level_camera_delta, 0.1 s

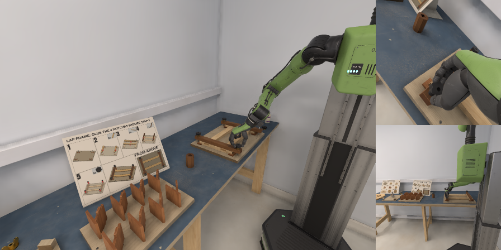R 278 479 860, 4 100 -2, -95 4 31, 27, tips 12 25 124, 24 65 125, 8 69 125, -10 43 56. Base. Camera 567, -1 37 93, 100 3 0

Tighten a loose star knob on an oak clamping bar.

R501501503501496500485t514541482i497483494m498478491r500500500 B500500500
